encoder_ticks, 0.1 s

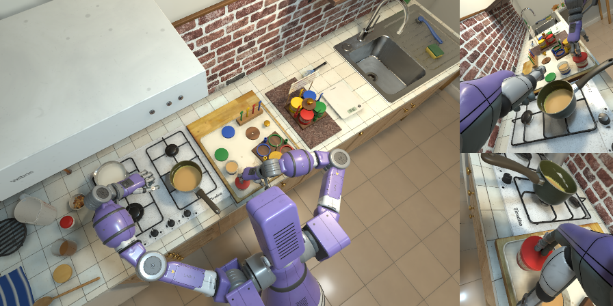R joints 110 55 -79 129 79 -74 30, 405 -111 110, -13 -14 -98, 70 69 -19, 87, tips 15 -5 125, 23 97 125, 6 96 125, -10 40 66. L joints 148 47 -119 46 -30 92 109, 557 333 301, 0 -10 -100, -31 95 -9, 0, tips 65 -95 80, 23 -80 105, 5 -84 111, -13 -79 106. Torso joints 440. Base. Camera 114 193 1411, 34 -20 -92, -51 -86 1
3302,2678,1144,3521,2949,1201,2391,87,15,-5,125,23,97,125,6,96,125,-10,40,66,3736,2583,690,2571,1705,3091,3292,0,65,-95,80,23,-80,105,5,-84,111,-13,-79,106,440,0,0,2048

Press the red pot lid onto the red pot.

3296,2675,1122,3515,2938,1210,2390,88,15,-5,125,23,98,125,6,98,125,-10,40,66,3731,2580,690,2564,1706,3093,3289,0,65,-95,80,23,-81,105,5,-85,111,-14,-78,106,440,0,0,2048
